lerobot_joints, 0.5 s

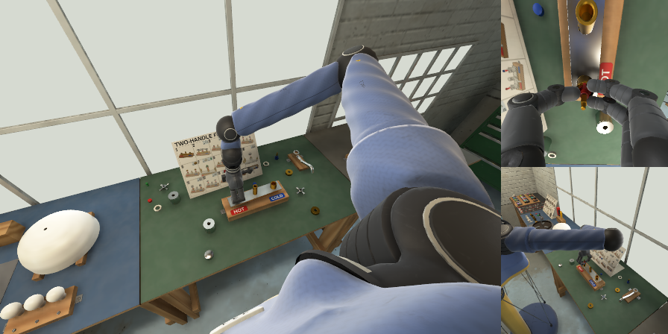R joints 95 52 -118 121 -67 -10 -8, 601 -296 98, 1 0 -100, -96 27 0, 9, tips 0 -18 158, 15 13 160, -15 14 160. Torso joints 860. Base. Camera 123 -54 827, 58 -40 -71, -57 -82 0
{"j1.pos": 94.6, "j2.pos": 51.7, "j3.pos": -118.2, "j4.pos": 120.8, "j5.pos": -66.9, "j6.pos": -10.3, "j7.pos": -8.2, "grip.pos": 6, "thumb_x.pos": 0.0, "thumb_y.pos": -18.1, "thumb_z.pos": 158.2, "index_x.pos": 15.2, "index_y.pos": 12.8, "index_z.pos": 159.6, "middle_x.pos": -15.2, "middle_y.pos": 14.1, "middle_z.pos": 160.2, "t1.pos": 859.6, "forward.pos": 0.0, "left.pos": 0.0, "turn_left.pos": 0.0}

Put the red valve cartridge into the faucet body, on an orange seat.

{"j1.pos": 94.3, "j2.pos": 51.7, "j3.pos": -117.9, "j4.pos": 120.6, "j5.pos": -67.0, "j6.pos": -10.4, "j7.pos": -4.7, "grip.pos": 7, "thumb_x.pos": 0.0, "thumb_y.pos": -20.0, "thumb_z.pos": 158.3, "index_x.pos": 15.2, "index_y.pos": 14.8, "index_z.pos": 159.8, "middle_x.pos": -15.2, "middle_y.pos": 16.3, "middle_z.pos": 159.9, "t1.pos": 859.4, "forward.pos": 0.0, "left.pos": 0.0, "turn_left.pos": 0.0}
